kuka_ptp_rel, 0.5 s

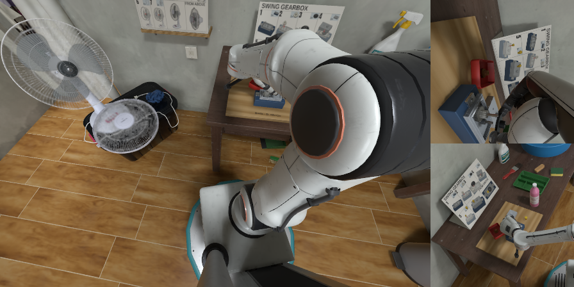R joints 1 -4 125 -87 57 32, 536 -208 830, -18 -68 -71, 96 -29 4, 20, tips 21 38 176, 21 93 178, 9 64 89, -14 61 79, -31 59 72. Torso joints 257. Camera 7 146 1307, 50 -8 -86, -15 -99 0

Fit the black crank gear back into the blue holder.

PTP_REL {A1 -3.58, A2 3.35, A3 0.66, A4 -8.80, A5 7.51, A6 1.94}
GRIP(4.9)
